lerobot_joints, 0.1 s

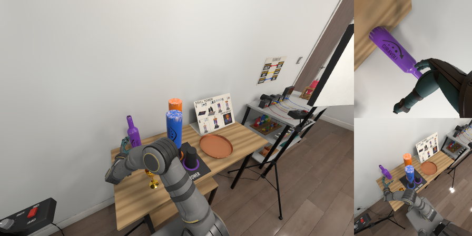R joints -11 41 27 103 55 -81 -131, 582 107 189, 46 -89 -1, 89 46 0, 81, tips 13 -16 100, 18 95 101, 3 96 102. Torso joints 455. Base. Camera 18 118 706, 73 -39 -56, -47 -88 0
{"j1.pos": -11.1, "j2.pos": 40.8, "j3.pos": 26.6, "j4.pos": 103.4, "j5.pos": 54.9, "j6.pos": -81.3, "j7.pos": -130.7, "grip.pos": 100, "thumb_x.pos": 13.0, "thumb_y.pos": -16.3, "thumb_z.pos": 100.2, "index_x.pos": 18.1, "index_y.pos": 95.2, "index_z.pos": 100.5, "middle_x.pos": 3.5, "middle_y.pos": 95.8, "middle_z.pos": 101.9, "t1.pos": 455.3, "forward.pos": 0.0, "left.pos": 0.0, "turn_left.pos": 0.0}

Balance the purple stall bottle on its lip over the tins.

{"j1.pos": -12.8, "j2.pos": 50.0, "j3.pos": 23.4, "j4.pos": 93.9, "j5.pos": 45.2, "j6.pos": -74.8, "j7.pos": -128.9, "grip.pos": 100, "thumb_x.pos": 12.9, "thumb_y.pos": -16.1, "thumb_z.pos": 100.0, "index_x.pos": 18.1, "index_y.pos": 95.2, "index_z.pos": 100.6, "middle_x.pos": 3.6, "middle_y.pos": 95.8, "middle_z.pos": 101.9, "t1.pos": 455.3, "forward.pos": 0.0, "left.pos": 0.0, "turn_left.pos": 0.0}
